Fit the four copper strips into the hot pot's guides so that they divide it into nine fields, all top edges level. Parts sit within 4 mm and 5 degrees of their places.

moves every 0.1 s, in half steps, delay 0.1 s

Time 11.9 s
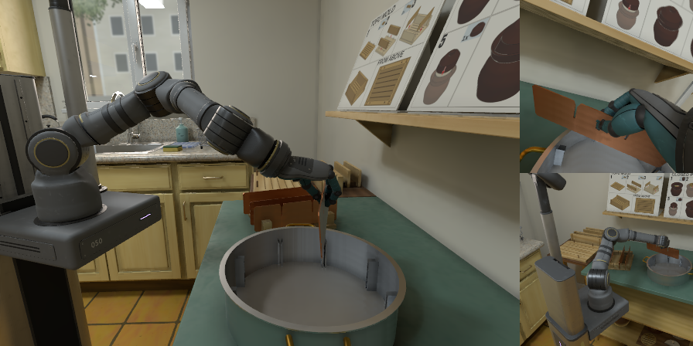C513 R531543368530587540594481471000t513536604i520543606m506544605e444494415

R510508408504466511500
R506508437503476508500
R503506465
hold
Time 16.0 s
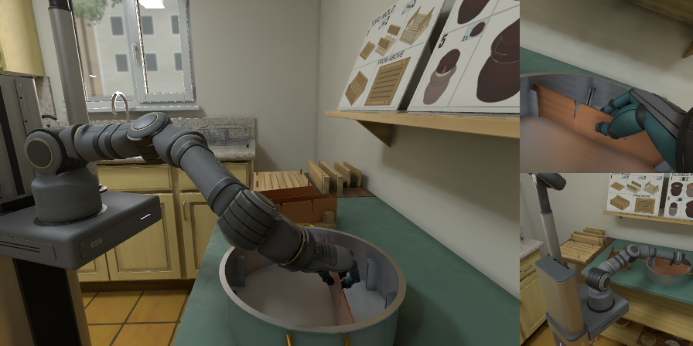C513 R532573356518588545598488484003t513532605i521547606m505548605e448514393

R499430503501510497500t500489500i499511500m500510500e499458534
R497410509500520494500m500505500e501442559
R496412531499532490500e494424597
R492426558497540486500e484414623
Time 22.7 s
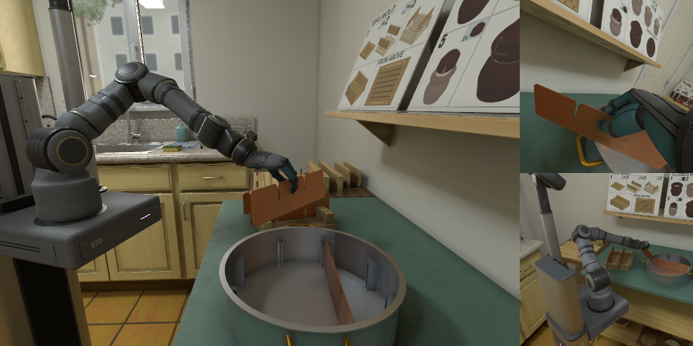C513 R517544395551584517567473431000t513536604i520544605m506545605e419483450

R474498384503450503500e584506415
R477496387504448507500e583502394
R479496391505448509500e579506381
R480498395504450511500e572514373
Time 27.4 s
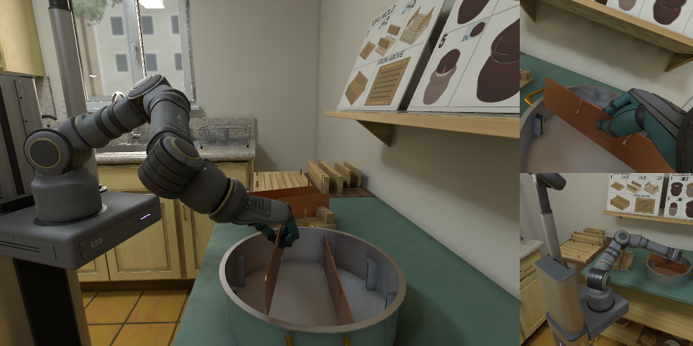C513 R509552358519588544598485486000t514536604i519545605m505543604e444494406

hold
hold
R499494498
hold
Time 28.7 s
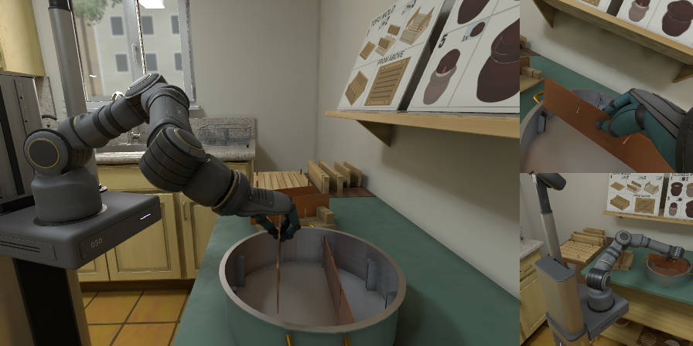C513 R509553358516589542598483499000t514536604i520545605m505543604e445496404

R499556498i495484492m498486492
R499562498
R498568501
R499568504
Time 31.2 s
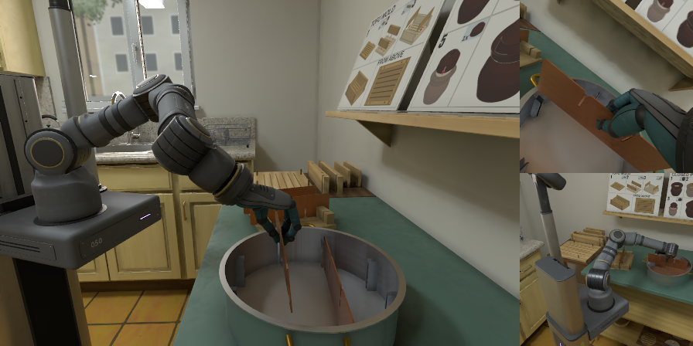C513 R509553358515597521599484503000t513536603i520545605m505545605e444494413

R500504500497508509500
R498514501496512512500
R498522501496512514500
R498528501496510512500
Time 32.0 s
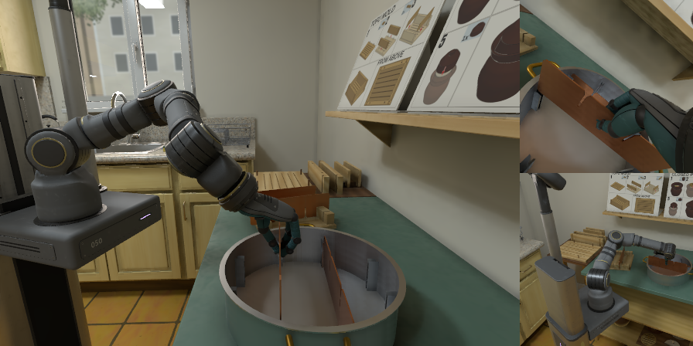C513 R509559358507598517600494495000t513536603i520545605m505545605e445497416

hold
hold
R499508498
R499518498500502500500
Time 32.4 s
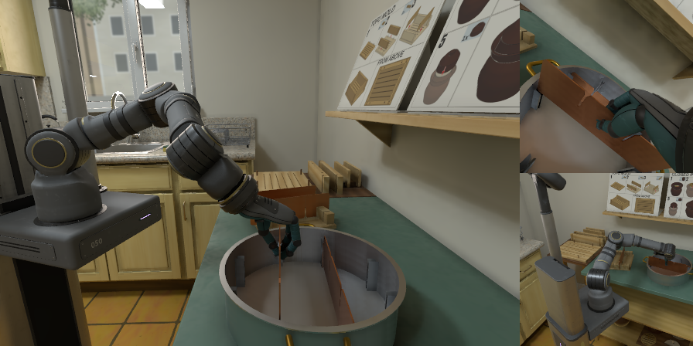C513 R509560358507598517600494495000t513536603i520545605m505545605e445498416

R499532498
R500542500
R498552501
R498560501
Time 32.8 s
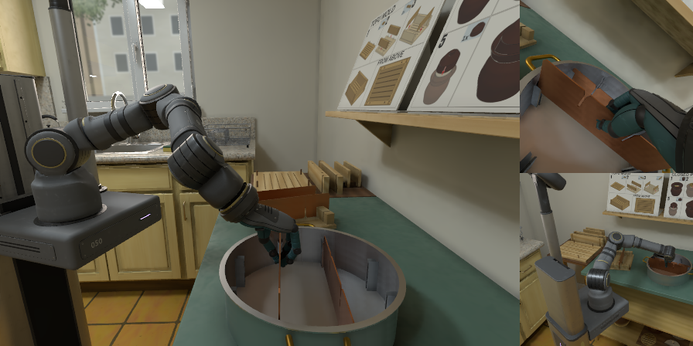C513 R509565358507598517600494494000t513536603i520545605m505545605e446500416

R499558498
R499550498e509528495
R499532498
hold
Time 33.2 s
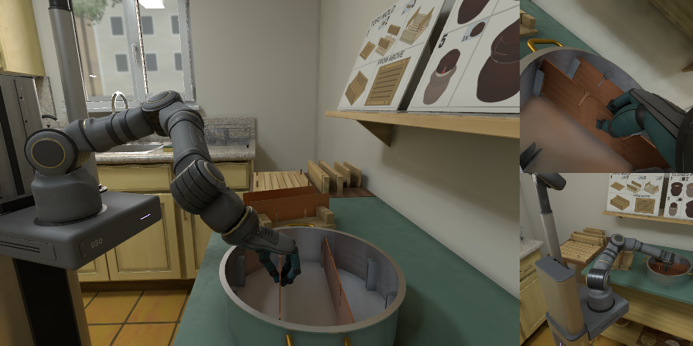C513 R509574358507598517600494494000t513536603i520545605m505545605e448504415

hold
hold
Rt503525487i497487494m499488493
R500500500t501509497i499496498m500496498
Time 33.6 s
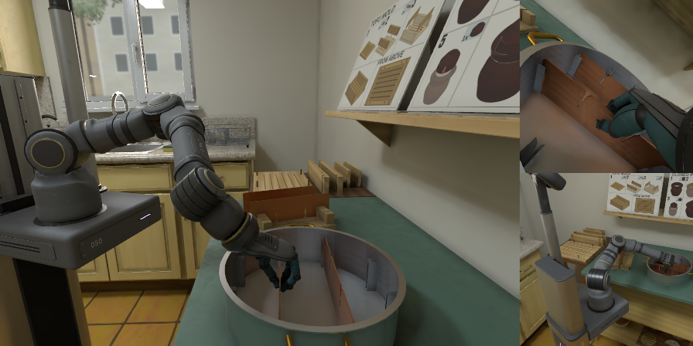C513 R509575358507598517600494494000t513536603i520545605m505545605e448505415

Rt500499500i499501500m500501500
Rt499499500i498501500
R500500500t500498500i500502500m500502500
R500496500i500502500m500502500
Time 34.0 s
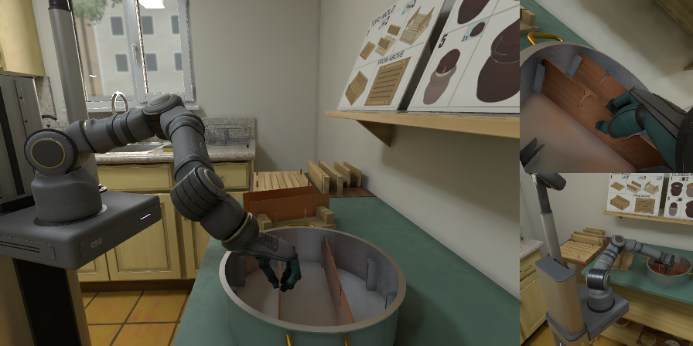C513 R509575358507598517600494494000t513534604i520546605m505546605e448505415

R499480498t500494500i500506500m500506500
R499458498t500487500i499511500m500511500
R498426501501506496500m500510500
R499402509504512492500t499491500m500507500e478450530
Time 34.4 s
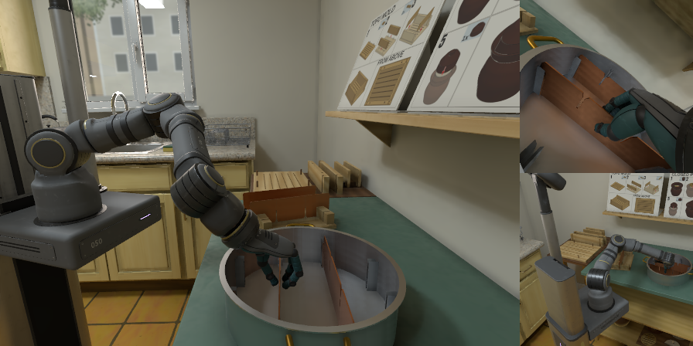C513 R509572358507598517600494494015t513526604i520554605m506554605e447502415

R499398536504524486500i500503500
R501412567504532482500
R502440601503538478500e438448618
R502466620504542475500e425462630
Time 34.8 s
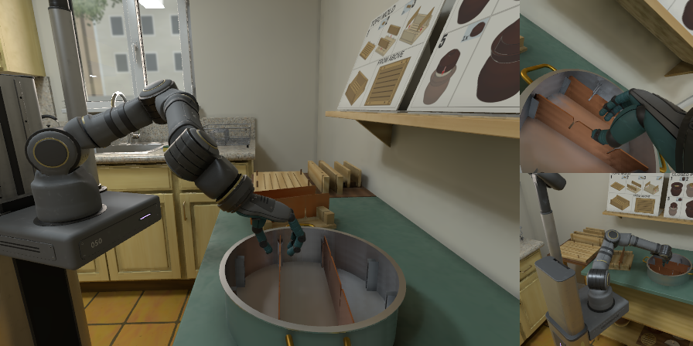C513 R509557364517597517597487481025t513520604i520558605m506558605e441492428

R502486632503544478500e413476632
R503494636504544480500e405488626
R502500640504544482500e397496616
R503500642504546482500e392498601
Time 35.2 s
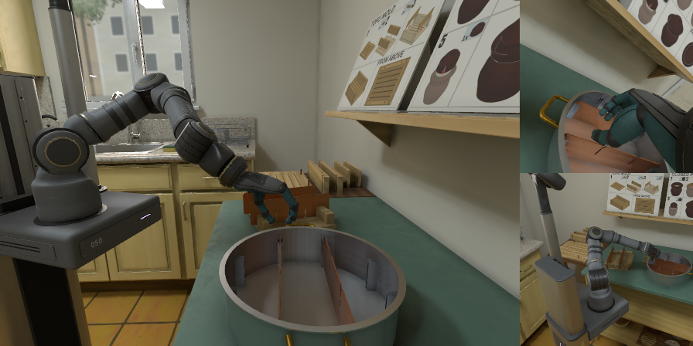C513 R511554385532594512588475459026t512520604i520558605m506558605e426489448

R504502644505546484500e393492578
R505502644506544485500e406476546
R505502644505544490500
R505502644508542491500
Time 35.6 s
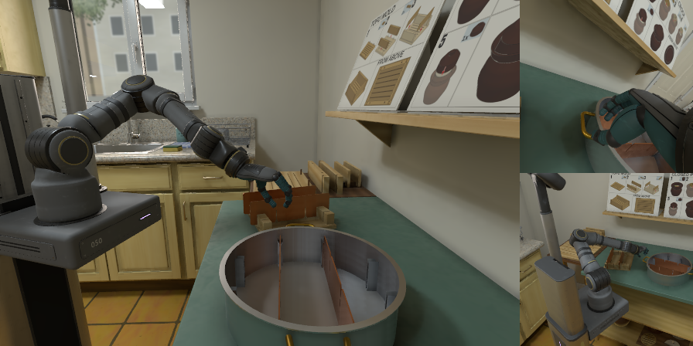C513 R512554407543590506572470438026t512520604i520558605m506558605e411486458

R508500645508542493500
R507498643511542494500e495476485
R507498643513540496500
R505498642516540497500
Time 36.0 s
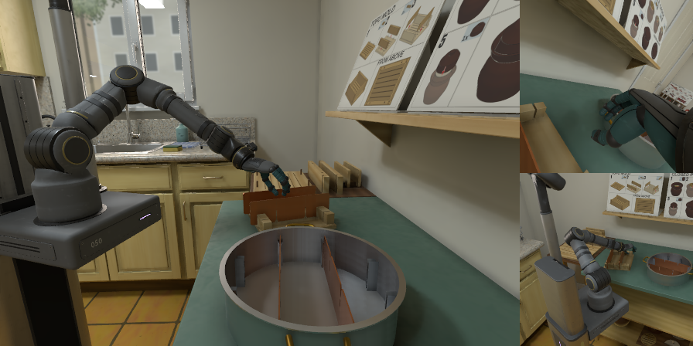C513 R514554430547588500555470422026t512520604i520558605m506558605e408482456

R505500642518538498500
R507504641519538500500
R507514635521534499500
R506526625521532499500
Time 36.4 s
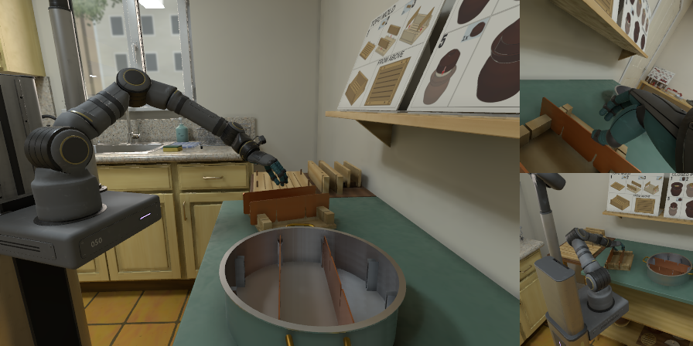C513 R515554453548587498536478409026t512520604i520558605m506558605e413488458

R503534592518526498500
R500536557513518500500
R500528525508510499500
hold
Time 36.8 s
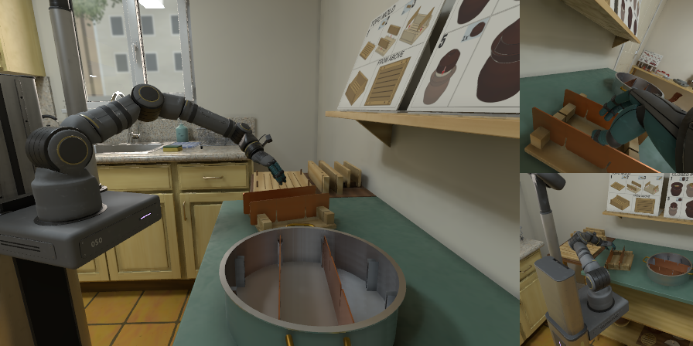C513 R516559467549587499523486404026t512520604i520558605m506558605e418497460

hold
hold
hold
R501514497t500504500i500495500m500495500
R501530497
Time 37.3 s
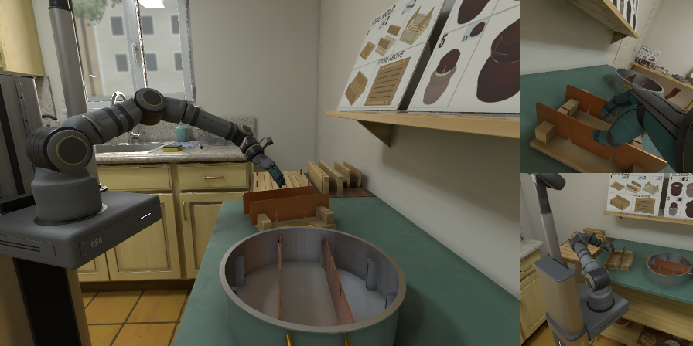C513 R516561468549587499522487403026t512520604i520558605m506558605e419498460

R501542497t500504500m500495500
R501544497t500504500i500495500m500495500
R501540497i500495500m500495500
R501534497t500503500i500495500m500495500
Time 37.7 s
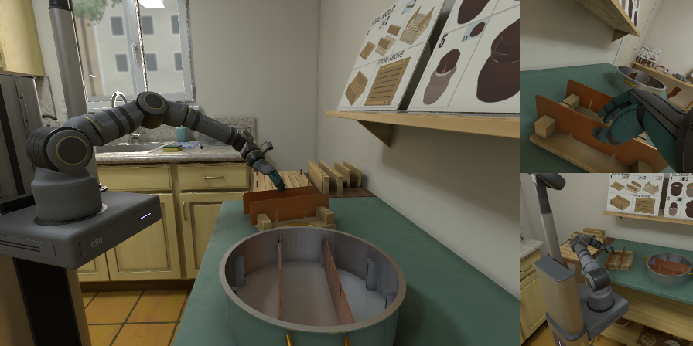C513 R516567468549587499522487403015t513525604i520552605m506552605e420502461

R501522497t500503500i500495500m500495500
Rt500504500i500495500m500495500
Rt500504500i500495500m500495500
Rt500504500i500494500m500495500
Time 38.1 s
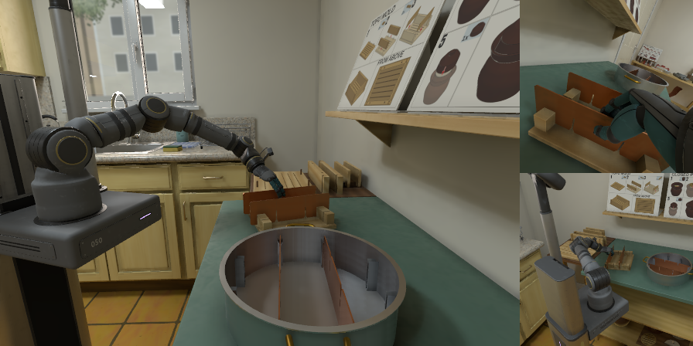C513 R516571468549587499522487403005t513529604i520547606m506546605e420504461

Rt500504500
Rt500504500
Rt501507498i499495498m499496498
Rt502519491i497490495m499490494
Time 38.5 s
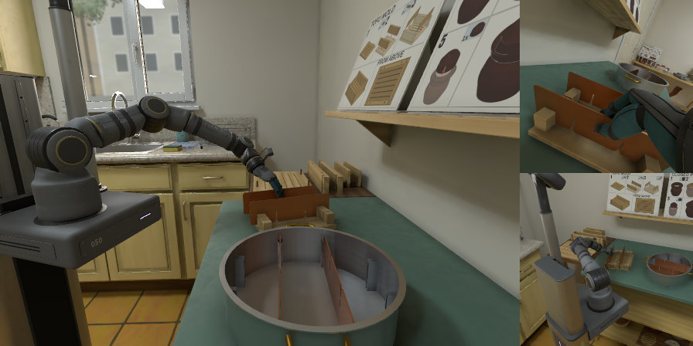C513 R516571468549587499522487403000t513531605i521543606m506543606e420504461

Rt504530483i495484492m498485490
Rt505532481i494484492m498484490
R499494498t505532482i494484492m496484490
R499480498t505531482i495483491
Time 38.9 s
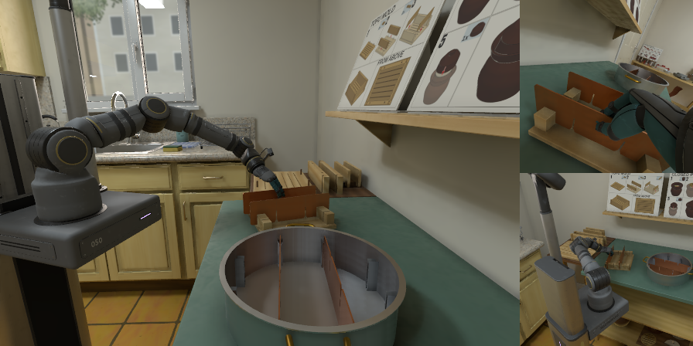C513 R516571468549587499522487403000t513533604i520542605m505542605e420504461

R499458498i494483491
R499420498
R498392494
R499374477500502500500
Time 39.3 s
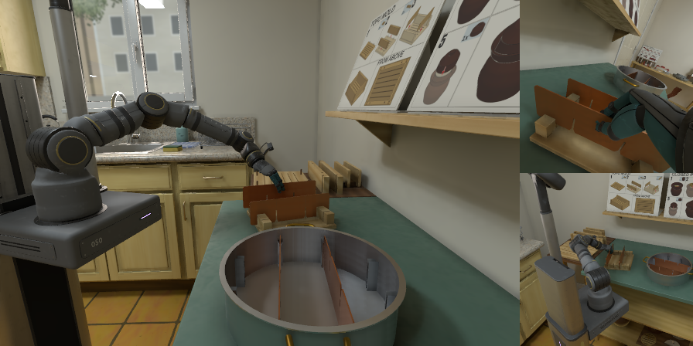C513 R516561468549587499522487403000t512533604i520541605m506541605e419498460

R501378451500504500500
R501406415500508500500
R502438386500510500500
R504468366500512500500
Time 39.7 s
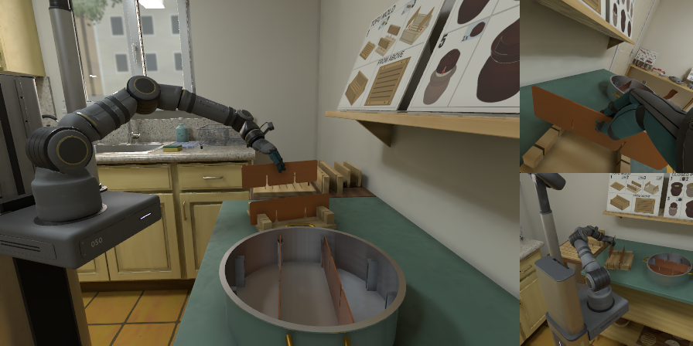C513 R516545458549587498519487403000t512533604i520541605m506542605e416487456

R503486358500512500500
R505494355500512500500
R504498353500512500500
R504498353500512500500
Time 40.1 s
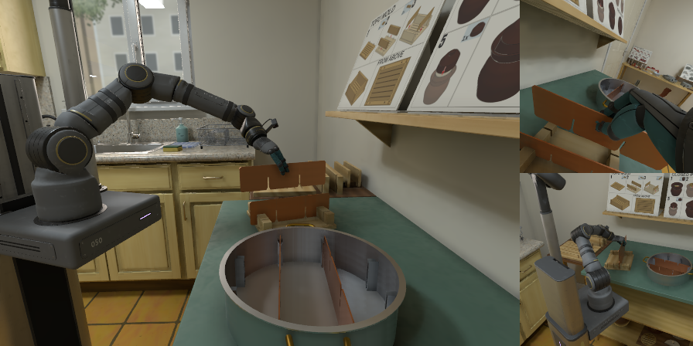C513 R517544435549587495513487402000t512533604i520541605m506542605e416481450

R501498352500514500500
R502498354500512500500
R502498354500512500500
R504500353500512500500
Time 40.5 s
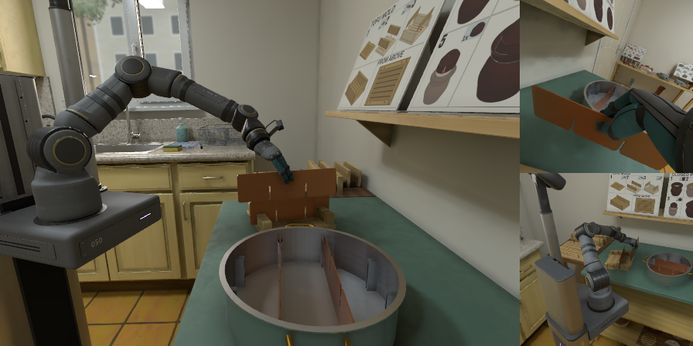C513 R518544412548587492506487401000t512533604i520541605m506542605e419478445

R504500353500512500500
R504498353500512500500
R502498354500512500500
R501498352500512500500
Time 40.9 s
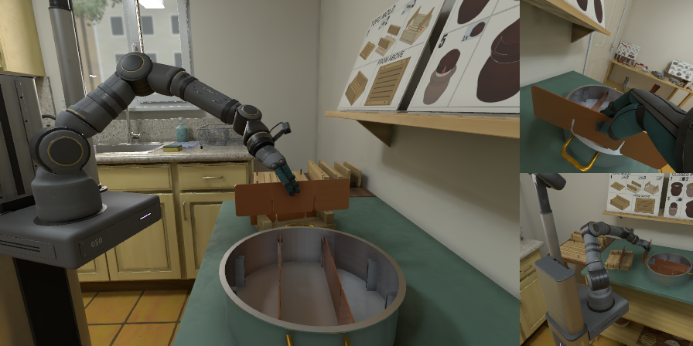C513 R519545389547587489500487401000t512533604i520541605m506542605e424478438

R502498354500512500500
R504498353500512500500
R505498355499512498500
R503502358499512498500
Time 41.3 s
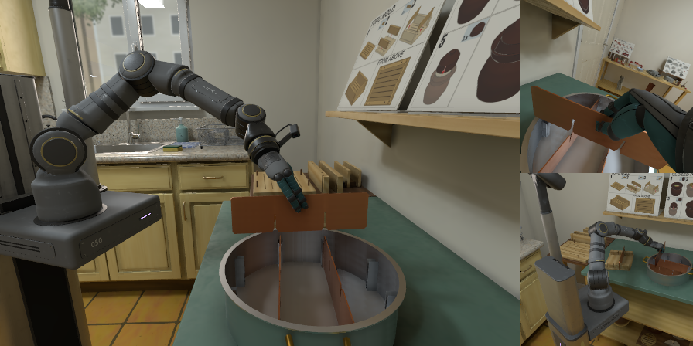C513 R519545366546588485493487401000t512533604i520541605m506542605e431479429

R501504365499510498500
R501508394500508500500
R501510426500506500500
R499508460
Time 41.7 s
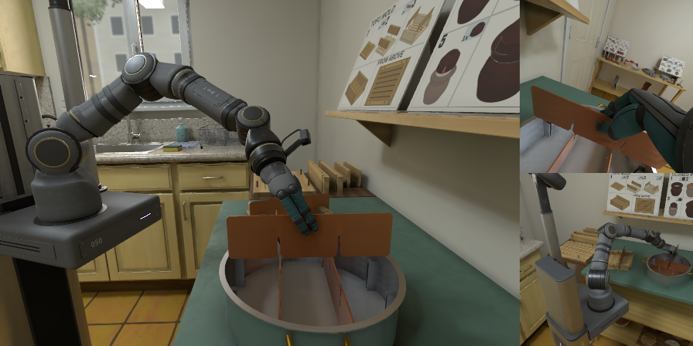C513 R520546348546587483488487402000t512533604i520541605m506542605e436482420

hold
Ri495484492m498483489
hold
hold
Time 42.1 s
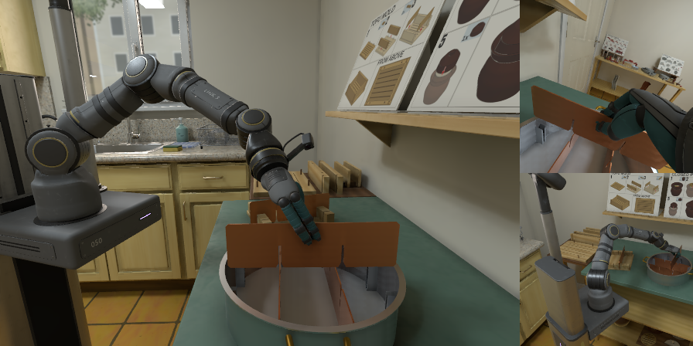C513 R520547346545587483487487402000t512533604i519541605m505541605e437483419

R499514496500504500500
R499528496500508500500
R499540496500508500500
R499544496
